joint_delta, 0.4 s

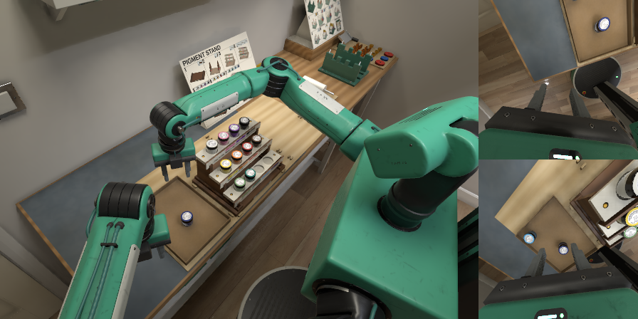R joints 101 15 -92 88 -79 91 -64, 584 14 176, -1 0 -100, -69 -73 0, 52. L joints 110 57 -93 120 106 -97 22, 474 259 219, 0 0 -100, -66 -75 0, 48. Torso joints 542. Camera 217 407 832, 27 -62 -74, -87 -48 8

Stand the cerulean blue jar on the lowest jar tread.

R448385474322458464445500 L500500500500501500501500
